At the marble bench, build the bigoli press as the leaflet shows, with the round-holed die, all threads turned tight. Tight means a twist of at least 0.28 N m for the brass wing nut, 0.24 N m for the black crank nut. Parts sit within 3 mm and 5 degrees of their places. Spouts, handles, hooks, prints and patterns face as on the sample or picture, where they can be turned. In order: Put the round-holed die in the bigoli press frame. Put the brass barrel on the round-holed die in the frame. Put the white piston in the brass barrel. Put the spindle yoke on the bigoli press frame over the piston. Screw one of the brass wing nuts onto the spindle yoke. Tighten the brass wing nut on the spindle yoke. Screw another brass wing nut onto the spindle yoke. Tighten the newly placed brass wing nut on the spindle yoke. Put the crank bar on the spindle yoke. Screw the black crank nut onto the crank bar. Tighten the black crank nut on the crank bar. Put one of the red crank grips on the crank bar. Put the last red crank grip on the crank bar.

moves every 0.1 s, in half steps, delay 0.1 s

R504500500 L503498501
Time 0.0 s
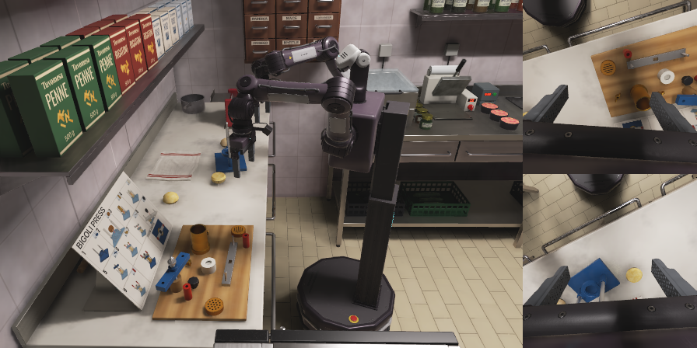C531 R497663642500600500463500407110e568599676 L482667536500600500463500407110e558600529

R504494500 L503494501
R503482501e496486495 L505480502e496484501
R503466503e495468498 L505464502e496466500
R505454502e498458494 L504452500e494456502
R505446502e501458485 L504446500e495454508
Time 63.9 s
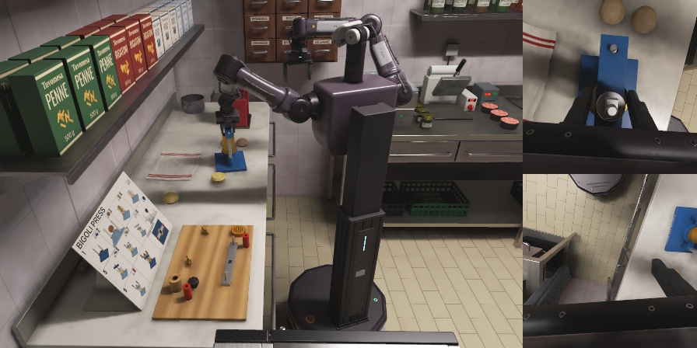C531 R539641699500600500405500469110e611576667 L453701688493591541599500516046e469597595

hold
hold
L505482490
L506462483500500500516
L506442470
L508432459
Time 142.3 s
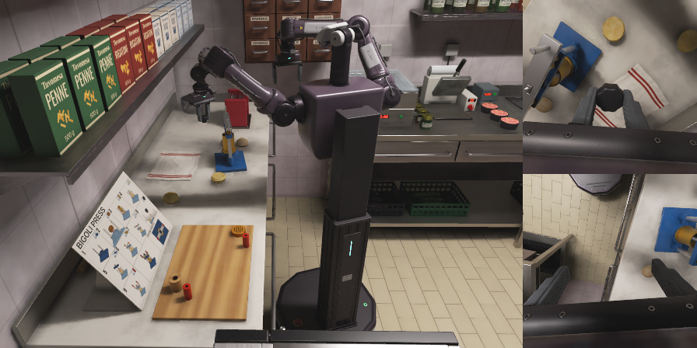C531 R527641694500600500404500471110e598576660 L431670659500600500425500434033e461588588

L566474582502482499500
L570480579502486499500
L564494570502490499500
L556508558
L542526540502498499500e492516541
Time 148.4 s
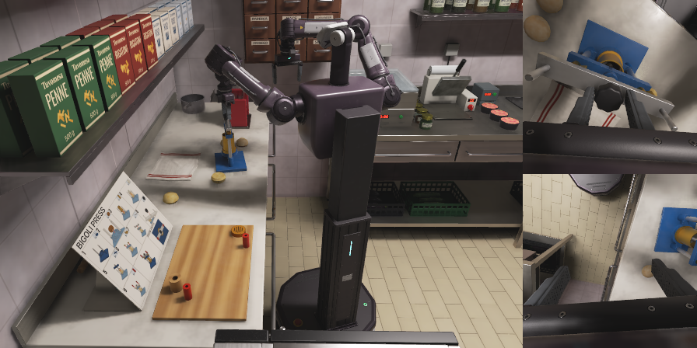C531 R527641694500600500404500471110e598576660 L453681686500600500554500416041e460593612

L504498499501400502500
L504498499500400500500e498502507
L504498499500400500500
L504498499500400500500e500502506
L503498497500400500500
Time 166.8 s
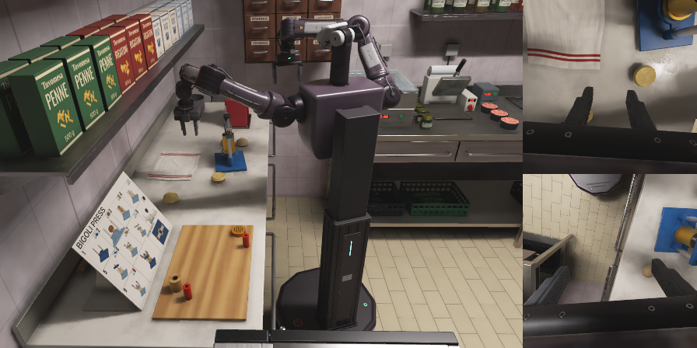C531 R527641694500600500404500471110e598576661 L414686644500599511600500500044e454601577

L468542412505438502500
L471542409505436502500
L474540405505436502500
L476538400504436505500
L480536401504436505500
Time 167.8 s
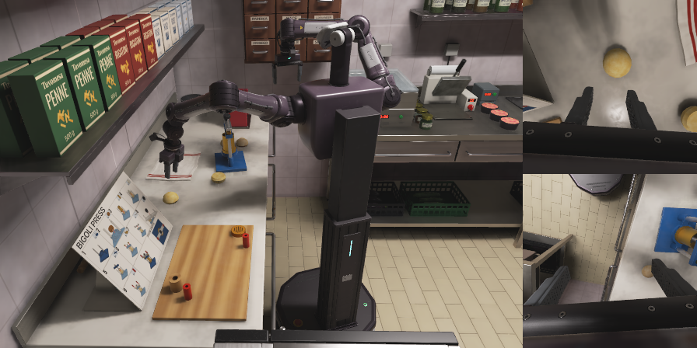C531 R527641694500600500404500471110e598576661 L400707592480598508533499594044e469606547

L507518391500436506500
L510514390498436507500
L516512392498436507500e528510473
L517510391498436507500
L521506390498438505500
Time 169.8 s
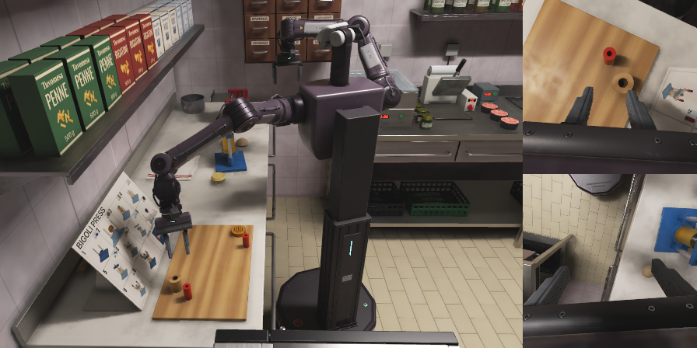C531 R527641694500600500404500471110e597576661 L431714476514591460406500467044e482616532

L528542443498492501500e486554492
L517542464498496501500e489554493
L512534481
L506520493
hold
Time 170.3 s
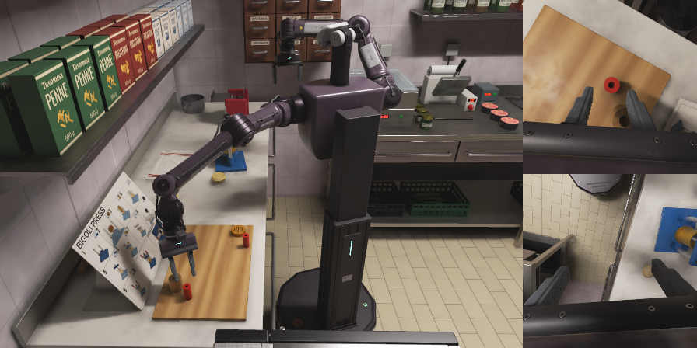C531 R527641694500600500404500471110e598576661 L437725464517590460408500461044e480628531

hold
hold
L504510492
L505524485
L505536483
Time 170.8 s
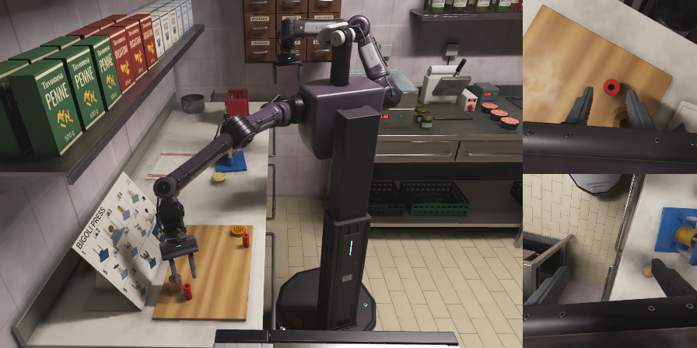C531 R527641694500600500404500471110e598576661 L437726463517590460408500461044e479630531

L508540482
L508534486e491544505
L507522491e495536504
L507510495e495522504
Le497512503
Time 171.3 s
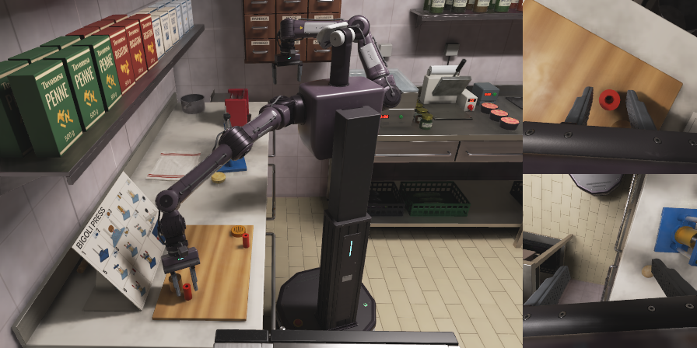C531 R527641694500600500404500471110e597576661 L438735459517590460408500461044e477640531

hold
L504500500500500500460
L504500500500500500460
L503498501500500500460
hold
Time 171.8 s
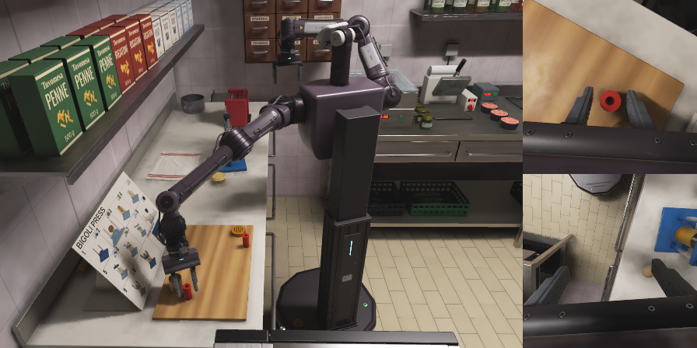C531 R527641694500600500404500471110e597576661 L438736460517590460408500462044e477641531

L504498500500500500461
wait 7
L503500501
hold
hold
L503484503
L504468505
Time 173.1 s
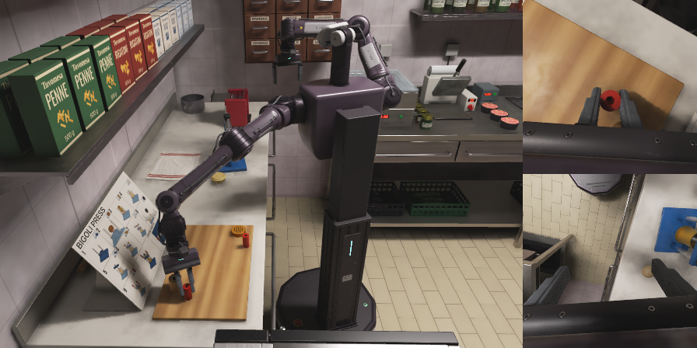C531 R527641694500600500404500471110e597576661 L438736460517590460408500461024e477641531

L509452514
L511444530
L510440550
L504444569
L499452584e512432510
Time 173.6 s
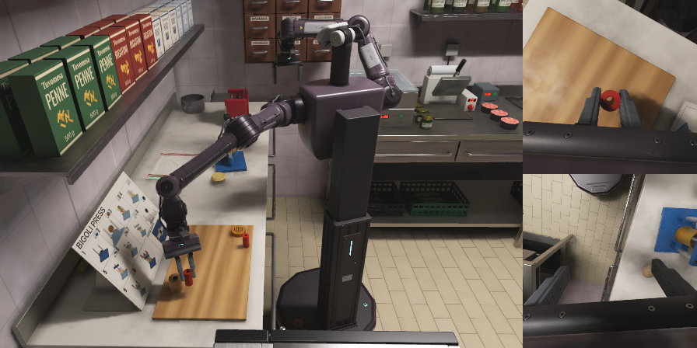C531 R527641694500600500404500471110e598576661 L439723466517590460408500462024e484627528

L496460587e494426525
L497468580e486434531
L498472569e485442533
L501474549e486454531
L503480531e487468524
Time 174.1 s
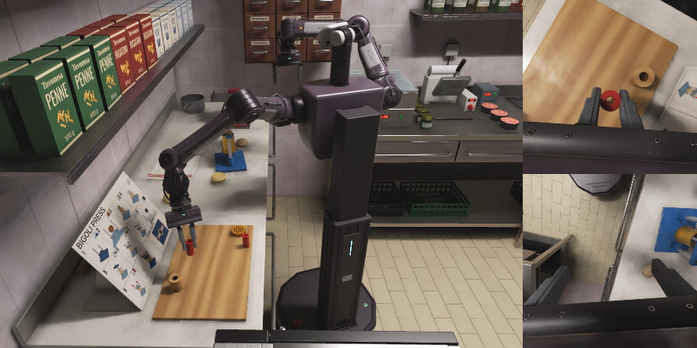C531 R527641694500600500404500471110e597576661 L438712488517590459408500462024e485608534

L505488513e492484514
hold
L502500499
hold
hold
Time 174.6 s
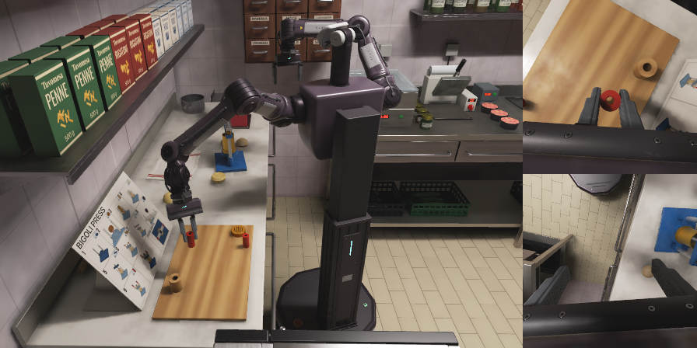C531 R527641694500600500404500471110e597576661 L438710492517590460408500461024e484603537

hold
L504498499 B502498501
B508492504
B517483509
B527474514
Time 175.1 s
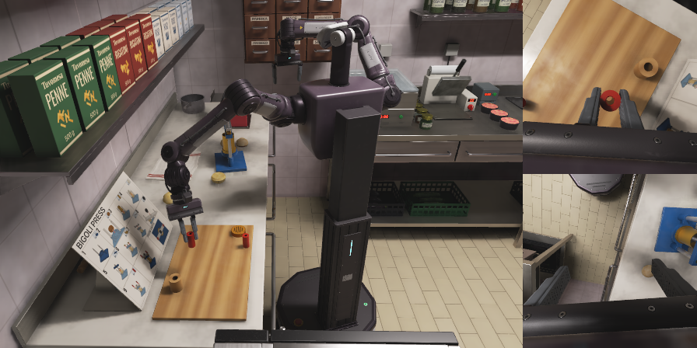C531 R527641695500600500404501471110e598576663 L439710493517590460408501461024e485603539

B534467518
B540462521
B544459523
B545458524
B545458524
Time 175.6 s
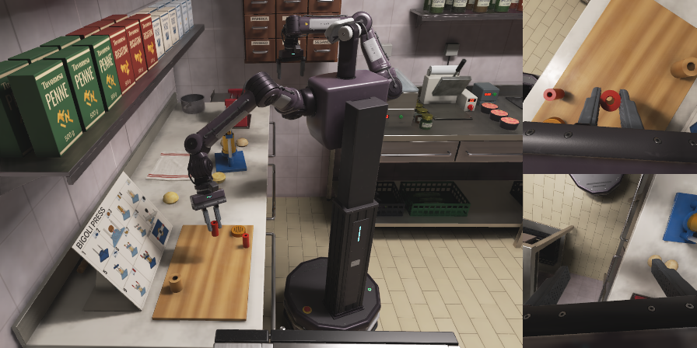C531 R533641716500600500407500464110e605576688 L459709508520590461411500455024e502602556

B543460523
B538464521
B532469518
B525475514
B517483509
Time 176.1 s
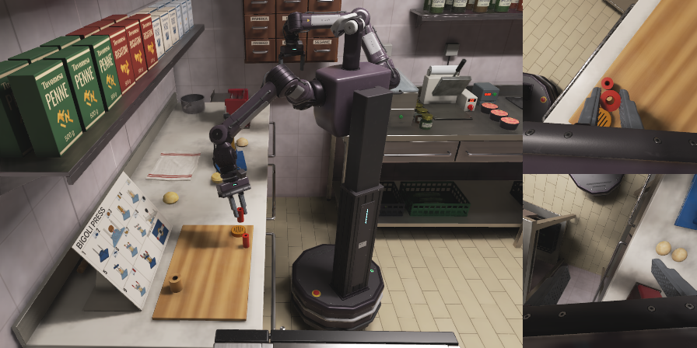C531 R535641740500600500410500456110e610576717 L479709527523590463415500447024e518603578

B508492504
hold
hold
hold
hold
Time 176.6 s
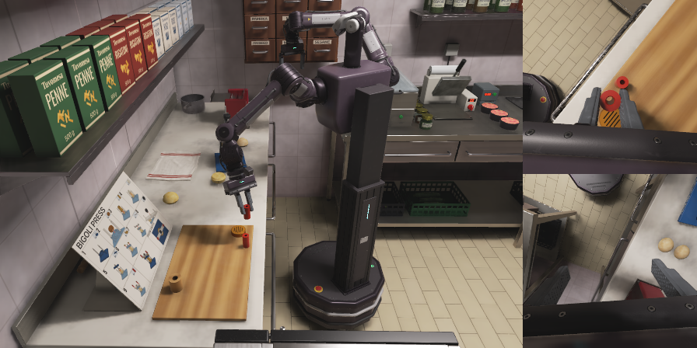C531 R535641744500600500411500455110e611576723 L483710530524590464416500446024e521603582

hold
hold
hold
hold
hold
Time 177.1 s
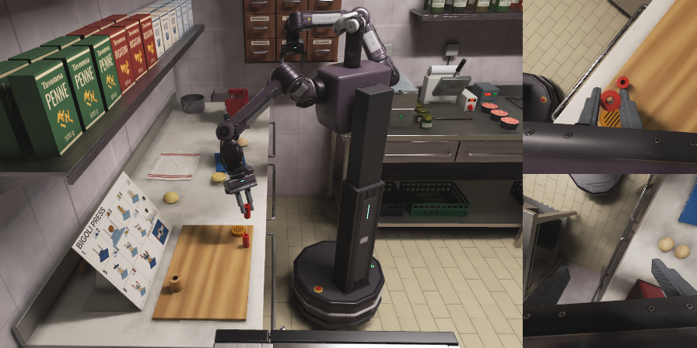C531 R536641745500600500411500455110e611576724 L483709530524590463416500446024e521603583

L499490513
L493480532
L481474554
L469474571
L454480583
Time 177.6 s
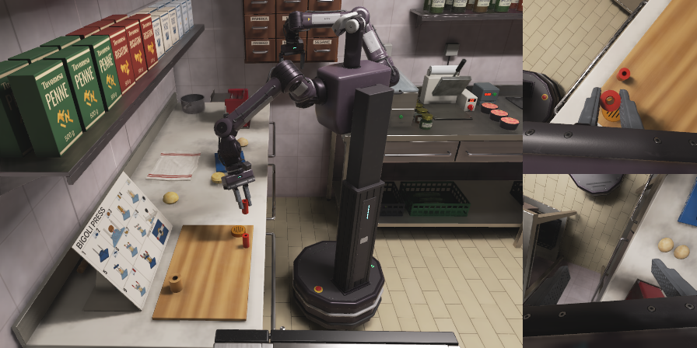C531 R536641744500600500411500455110e611576724 L481706537524590463416500446024e521600584

L443486587e454494525
L440490586e444492533
L441492588e443498532
L441492588e442498539
L443492587e438494551
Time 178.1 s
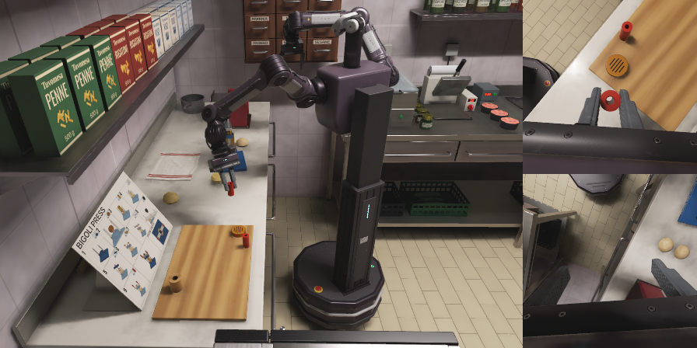C531 R535641745500600500411500455110e611576724 L465702561524590463416500446024e510598591

L443492589e439496554
L444492591500504500500e443498555
R504500499 L444490591500514500500e449496559
L445488588500524500500e459494558
L446486590503536501500e469498548
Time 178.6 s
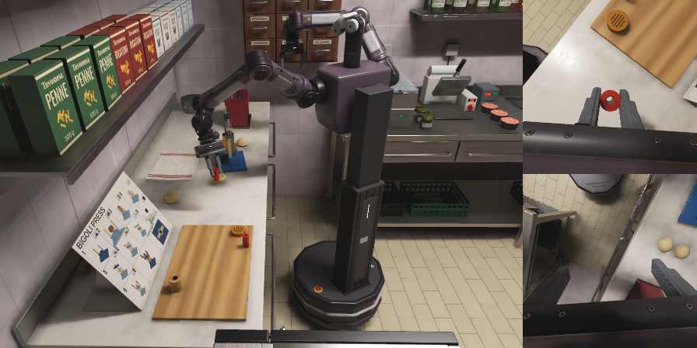C531 R535641745500600500411500455110e611576724 L448700586522590462413500450024e495596606

L448486591503546501500
L451482593501552502500
L454478594500554500500
L458474594500554500500
L461470597500554500500
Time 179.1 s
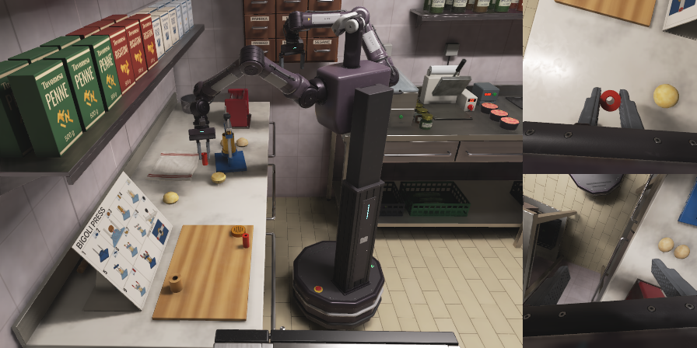C531 R535641745500600500411500455110e611576724 L433696612504590456400500491024e489594617

L468464599501554502500
L476460598503554501500e503478537
L487452597502554499500
L497446595500554500500e513478523
L510440590501554502500e520476508
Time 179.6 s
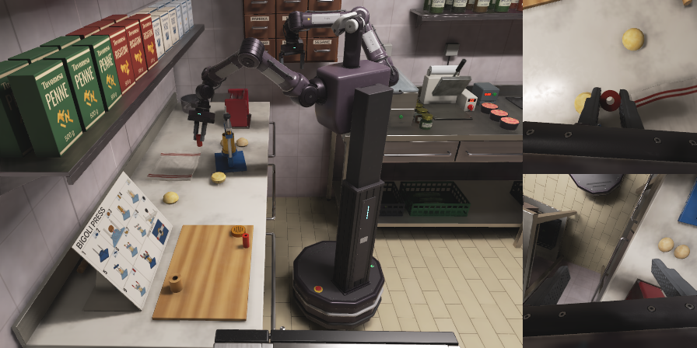C531 R535641745500600500411500455110e611576724 L425686639482590460409501542024e490589626

L524434583503554501500
L543430570502554499500
L557428558500552500500e537484463
L572430540500550500500e542492446
L581438523500546500500
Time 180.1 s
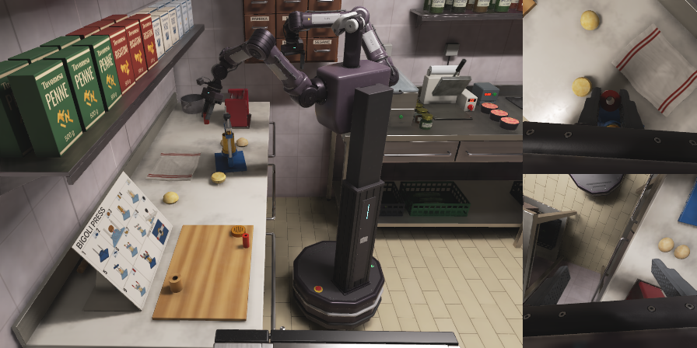C531 R535641745500600500411500455110e611576724 L433668661464590475442500581024e500581622

L582454508500534500500
L576472498499522498500
L559496491499512498500
L540518492501506497500
L521530494
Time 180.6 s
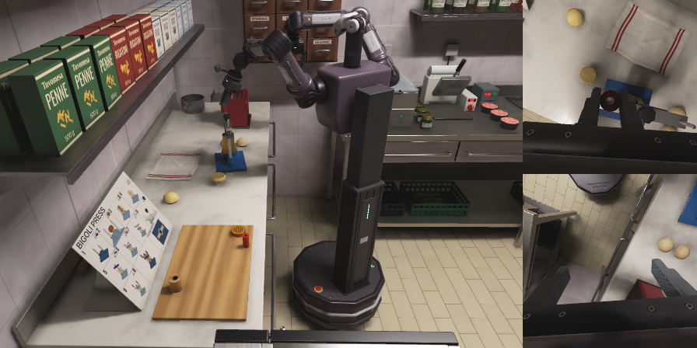C531 R536641745500600500411500455110e611576724 L452658664458590486468500595024e513580608

L509532497
L506520498
hold
hold
hold
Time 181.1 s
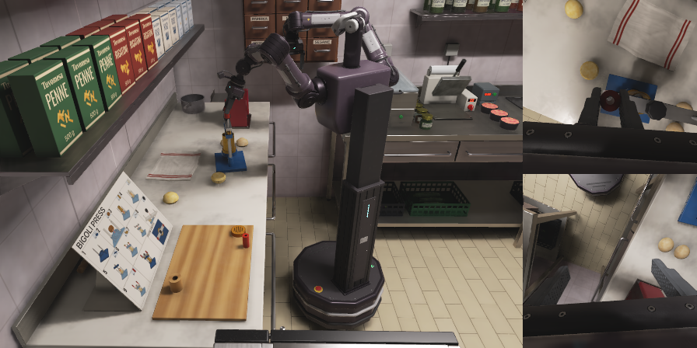C531 R535641745500600500411500455110e611576724 L454665663459590487469500595023e511582606

L504498499
hold
L501500497
hold
hold
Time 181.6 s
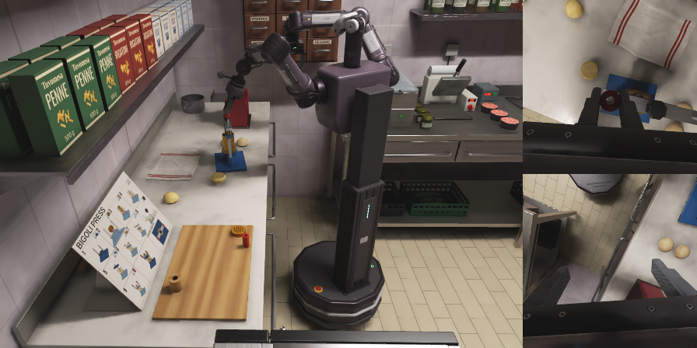C531 R535641745500600500411500455110e611576724 L454665663459590487469500595023e511582606

hold
L507504502499500503500
L508510504498500505500
L506514504
L504514500
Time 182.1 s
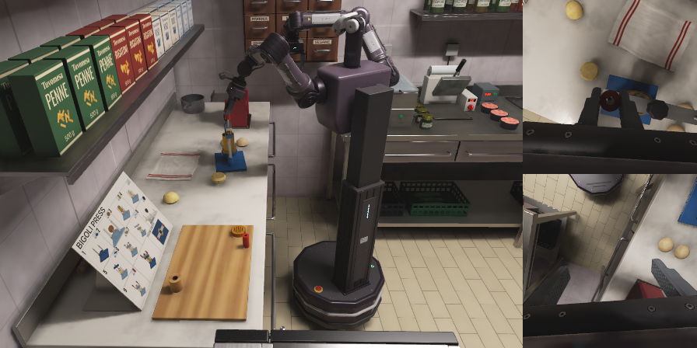C531 R535641745500600500411500455110e611576724 L455666663457589486469500595023e511582607

L504508499
hold
hold
hold
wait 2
L504510499
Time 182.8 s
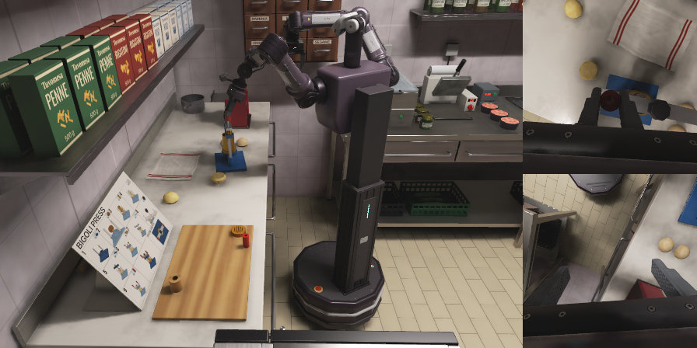C531 R535641745500600500411500455110e611576724 L455668664457589486469500595023e509583607

L504522499
L502530499
L502528499
L504526499
L504520499
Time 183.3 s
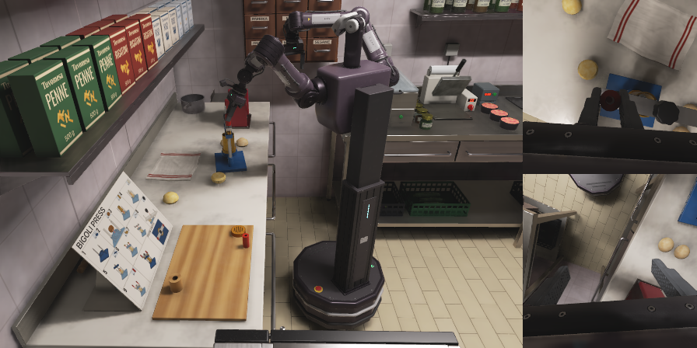C531 R535641745500600500411500455110e611576724 L455675664457589486469500595023e506584608

L504510499
hold
hold
L504498499500500500514
L504496499
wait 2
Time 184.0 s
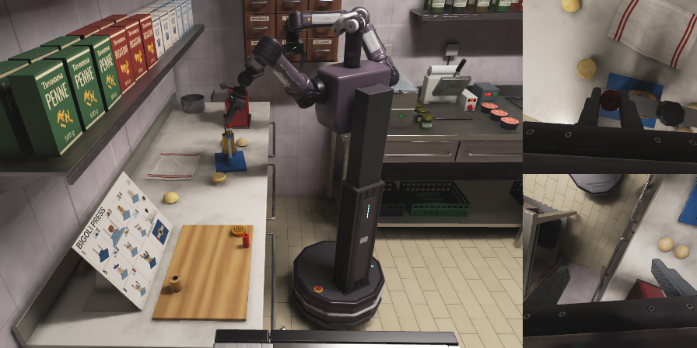C531 R535641745500600500411500455110e611576724 L455677664457589486469500595023e505585609

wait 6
L504496499
hold
hold
hold
L511482502
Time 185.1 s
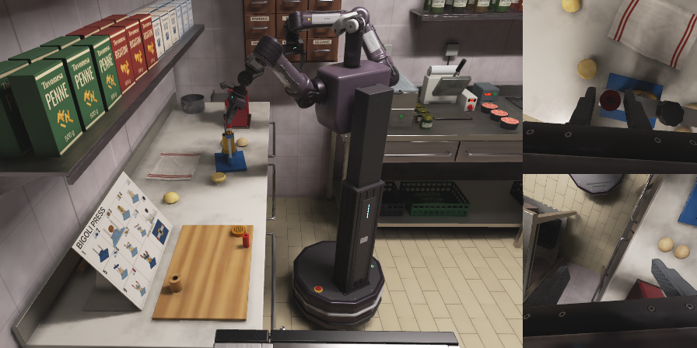C531 R535641745500600500411500455110e611576724 L455677664457589486469500595037e505585609

L519464506500500500507
L522454509
L517450513e519480510
L498458524e505480526
L475470531
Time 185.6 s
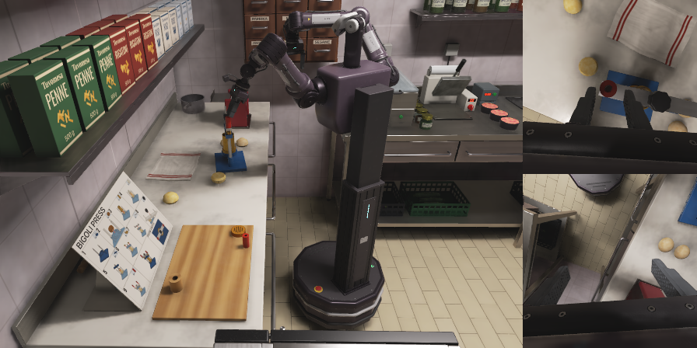C531 R536641745500600500411500455110e611576724 L459668666457589486469500595037e509582609

L453488530
L440504522499502498500
L437522504501504497500
L441534485503506497500e461532493
L448546462504510494500e460550468
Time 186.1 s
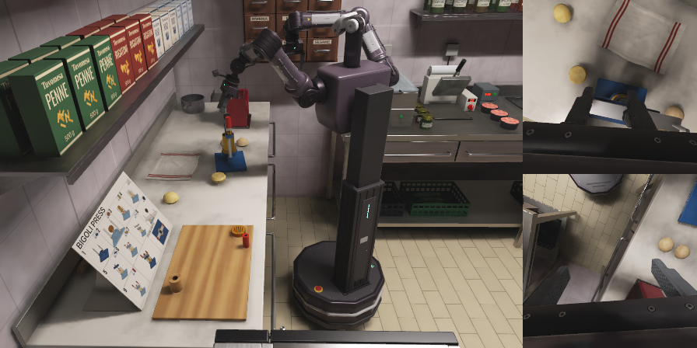C531 R535641745500600500411500455110e611576724 L445667672458590486470501595044e503581617

L454556444503512490500e472548459
L462564431504516488500e490538461
L468566424503518486500
L479564420503518486500
L489562417501518485500
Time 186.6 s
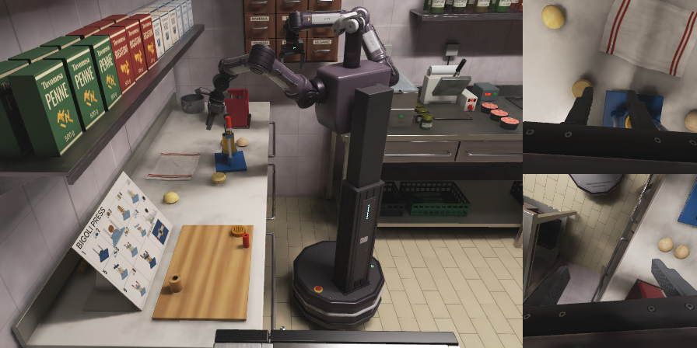C531 R535641744500600500411500455110e611576724 L432683657467594494483500598044e499592606

L497558411501518485500
L503556405501518485500
L511550402501516485500
L519546401501516485500
L527538399498518484500
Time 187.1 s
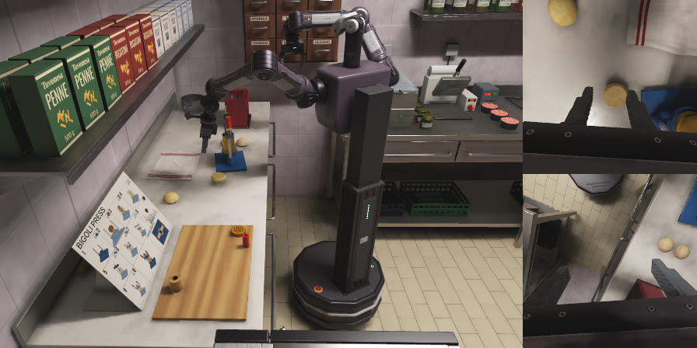C531 R535641745500600500411500455110e611576724 L431700632481598499500500600044e502595600

L533528398498518484500
L539518396499518485500
L542510395499518485500
L544502394496518484500
L547496395496518484500
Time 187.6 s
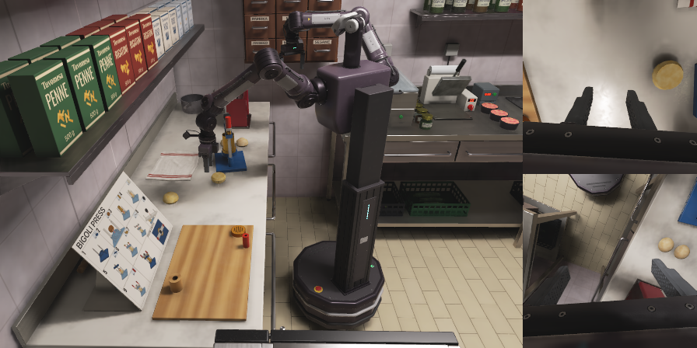C531 R535641745500600500411500455110e611576724 L439707604497600501517500599044e506593598

L549490397496518484500
L550488398494518485500
L550488398494516485500
L551488396494516485500
L551492396493516486500
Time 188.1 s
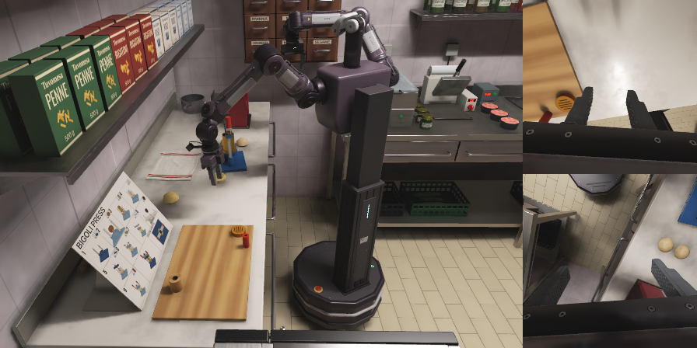C531 R535641745500600500411500455110e611576724 L452706575511599496533500594044e505590601

L552496398493514488500
L553502400497512491500
L552506398497508492500
L551510402497504497500
L550518405
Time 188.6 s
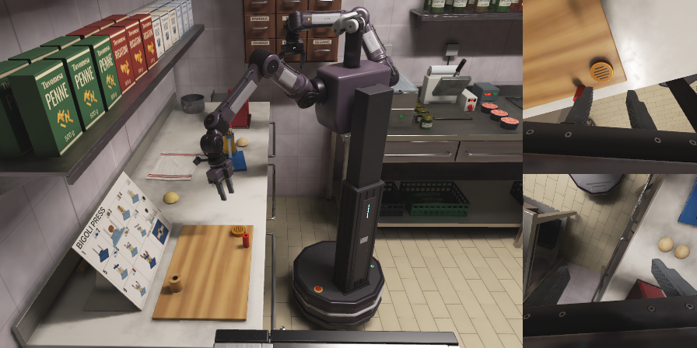C531 R535641745500600500411500455110e611576724 L465705547521597490545500590044e502594601

L546528417e504544460
L539536432e503548461
L534548449e498550467
L529556462e498552471
L520552478
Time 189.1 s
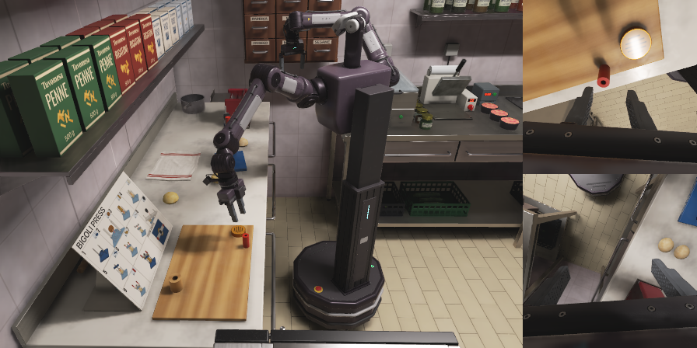C531 R536641744500600500411500455110e611576724 L477715526521597489545500589044e503605591

L513540489
L509520495
hold
hold
hold
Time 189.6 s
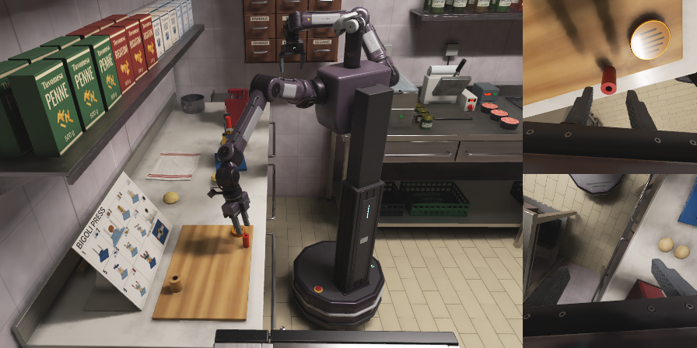C531 R535641745500600500411500455110e611577724 L479724523521597489545500589044e503612588

L506512498
L509528495
L510542492e503542480
L510546492e517550470
L509538495e519548472
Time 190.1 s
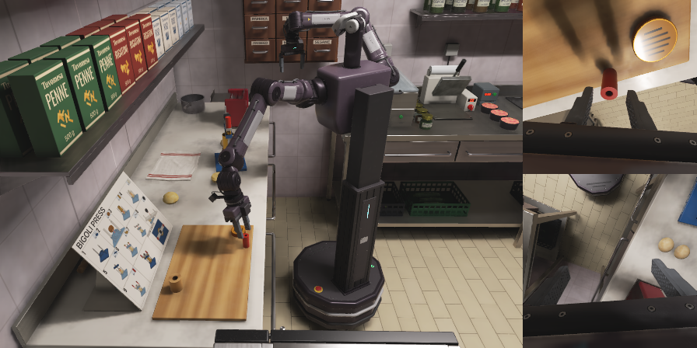C531 R535641745500600500411500455110e611577724 L480729522521597489545500589044e503616586

L509526497e514540480
L508512499e503524490
Le499512496
L504498500500502500500
L503498501502500499460
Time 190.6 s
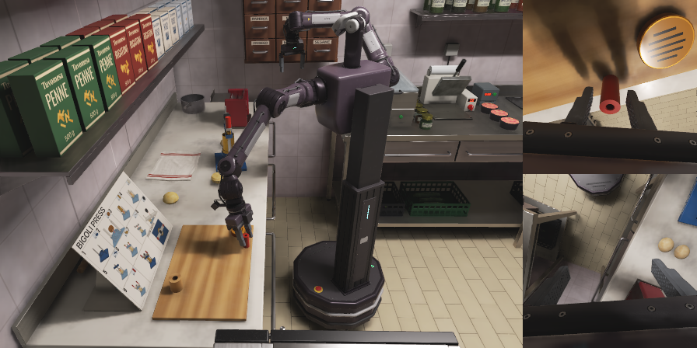C531 R535641745500600500411500455110e611576724 L482736521521597489545500589044e507623581

L502498499500500500460
L502500499500500500460
L504500500500500500460
L504498500
hold
